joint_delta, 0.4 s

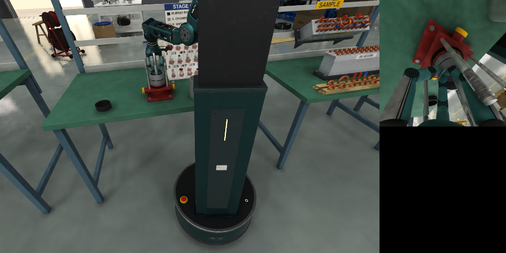R joints -54 22 76 -16 -79 -139, 340 348 904, -26 -5 -97, -94 -23 26, 0, tips 0 -13 150, 5 3 153, -5 3 153. Torso joints 811. Base. Camera -720 102 1328, 79 5 -62, 3 -100 -3

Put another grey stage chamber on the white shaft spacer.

R497494501492514506508t500511494i479488485m521488484 B500500500
